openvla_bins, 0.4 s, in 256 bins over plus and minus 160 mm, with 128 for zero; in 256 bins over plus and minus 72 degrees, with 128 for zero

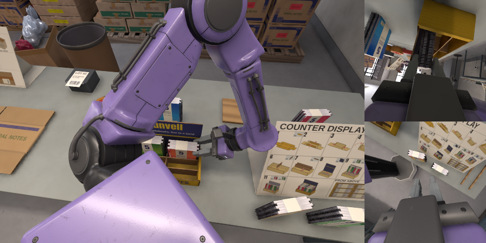R 438 152 198, -23 23 95, 84 -44 31, 22. L 54 91 593, -73 27 62, -11 86 -50, 34. Base. Head 52 55. Camera 683, 0 -57 -82

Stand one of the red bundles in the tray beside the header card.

112 137 174 125 118 104 163 127 128 129 128 128 128 132 128 128 128 128 128
